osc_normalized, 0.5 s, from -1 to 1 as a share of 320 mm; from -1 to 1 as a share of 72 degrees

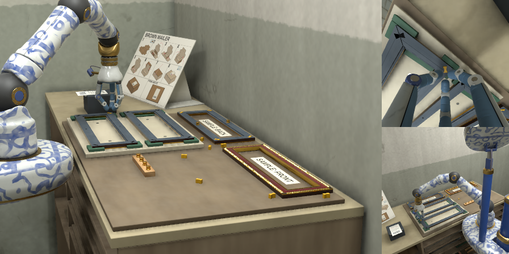R 417 426 68, 0 0 -100, 99 17 0, 13, tips 0 -15 147, 12 7 146, -12 7 146. Base. Camera 27 -1766 554, 29 92 -25, 95 -30 0

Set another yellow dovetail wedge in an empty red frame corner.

[0.205, -0.317, 0.001, 0.001, -0.001, -0.298, 0.76, 0.000, 0.000, 0.000, 0.000, 0.000, 0.000, 0.000, 0.000, 0.000, 0.000, 0.000, 0.000]
